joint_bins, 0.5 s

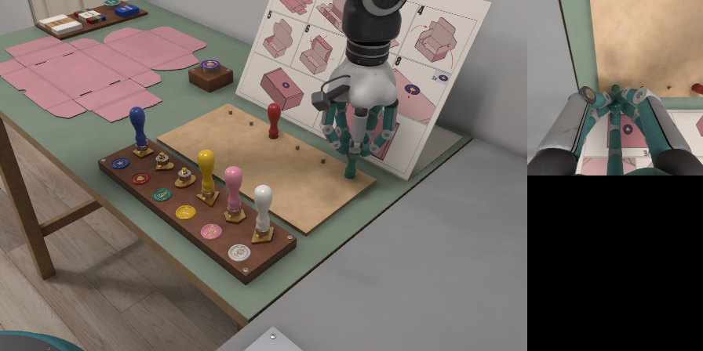R joints 21 69 50 0 61 -70, 732 -258 72, 0 0 -100, 65 76 0, 17, tips 0 -15 145, 15 -5 145, 10 14 146, -10 14 146, -15 -5 146. Torso joints 726. Camera 248 -753 527, 43 67 -61, 85 -53 1

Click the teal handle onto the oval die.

127 73 216 128 95 127 54 128 128 128 128 128 129 128 128 128 128 128 128 127 129 128 128
